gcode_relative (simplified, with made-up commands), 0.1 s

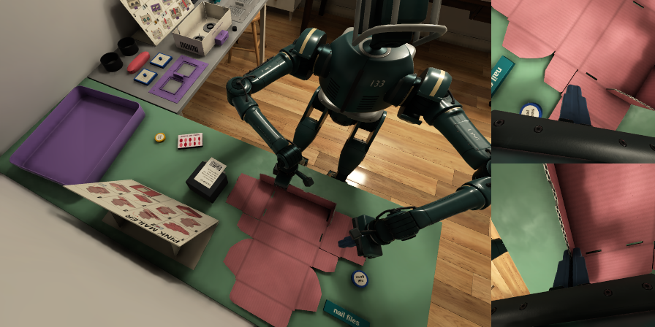R 472 -60 840, 0 3 -100, 99 10 0, 3. L 580 203 889, 29 -33 -90, -88 -46 -11, 0. Base. Camera 849 40 1720, -38 -28 -88, -53 85 -4

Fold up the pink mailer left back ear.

T1 G91 G1 X0.0 Y-0.5 Z0.5 A0.8 B0.4 C0.0 S0.0
T2 G91 G1 X12.9 Y13.1 Z-9.2 A-3.4 B-1.8 C-6.3 S0.4
